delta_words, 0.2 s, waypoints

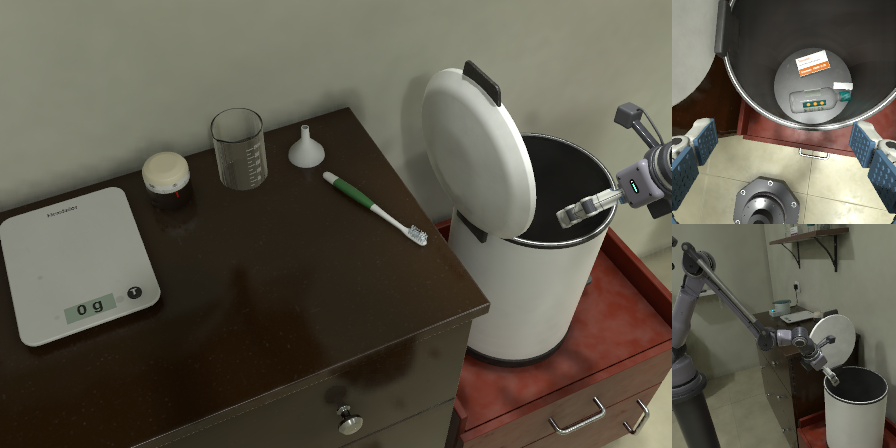R 345 768 700, -38 85 36, 84 16 51, 106. Camera 1187, -1 75 66, 100 1 0

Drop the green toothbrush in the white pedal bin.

R left 10 up 28 near 40 tipaway 3 ccw 2 tipleft 1
